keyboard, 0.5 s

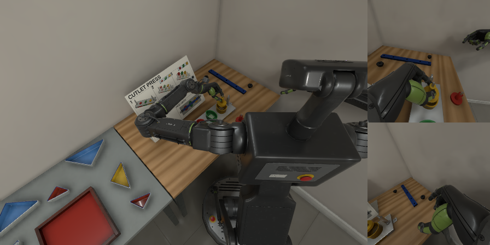R 477 714 715, -76 63 17, 22 0 97, 44, tips 15 6 124, 15 87 125, 6 43 74, -10 40 66, -22 39 60. L 161 771 708, 64 70 -33, -47 1 -89, 5, tips 16 -31 124, 17 -58 126, 7 -45 63, -10 -43 56, -22 -42 51. Base. Camera 886, -5 81 58, 100 6 0

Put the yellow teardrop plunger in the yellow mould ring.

L> f6 s1 x5
